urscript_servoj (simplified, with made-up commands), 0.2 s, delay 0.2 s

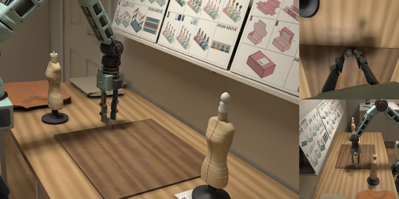R joints -2 41 7 107 -9 33 -93, 500 63 62, -1 0 -100, 95 30 -1, 39. Torso joints 394. Base. Camera -115 -1189 634, 51 79 -33, 85 -52 7
servoj([-0.0288, 0.7147, 0.1295, 1.8680, -0.1541, 0.5763, -1.6165])
rq_move(183)
set_torso([0.394])
set_base([0.000, 0.000, 0.0000])

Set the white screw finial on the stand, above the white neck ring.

servoj([-0.0360, 0.7707, 0.1201, 1.8633, -0.1662, 0.5212, -1.6058])
